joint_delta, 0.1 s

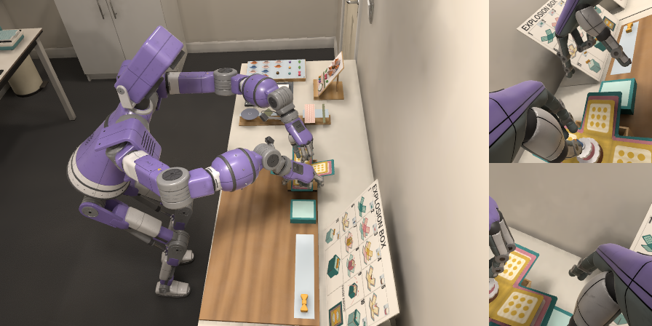R joints -38 130 67 86 87 -47 49, 661 -226 147, 2 25 -97, 100 -8 0, 96, tips 15 -12 123, 23 102 125, 6 106 126, -10 40 66. L joints 117 7 -72 59 78 -61 -3, 663 -91 138, 4 -5 -100, -62 78 -7, 12, tips 15 -38 125, 21 -66 125, 4 -65 126, -10 -40 66. Torso joints 330. Base. Camera 597 -1232 1269, -8 70 -71, 100 2 -10

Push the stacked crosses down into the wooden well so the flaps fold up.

R501500500500500499500500t501500500i500504498m500500500r500500500 L484503492504493516499501t500500500i500500500m500500500r500500500 B500500500
